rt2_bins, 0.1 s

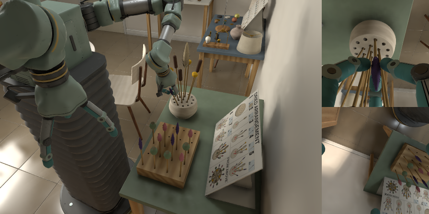R 432 -282 498, 0 0 -100, 0 100 0, 142, tips 0 -82 147, 71 41 147, -71 41 147. L 412 271 230, 7 40 -91, -81 -52 -28, 17, tips 0 16 146, 14 -8 146, -15 -8 146. Base. Camera 761 -485 862, -36 66 -66, 89 45 -4

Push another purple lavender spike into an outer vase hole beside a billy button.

0 128 128 128 128 128 128 0 128 128 128 128 128 128 128 128 128 127 124 137 128 128 128 212 128 129 128 129 127 128 127 127 128 128 128 128
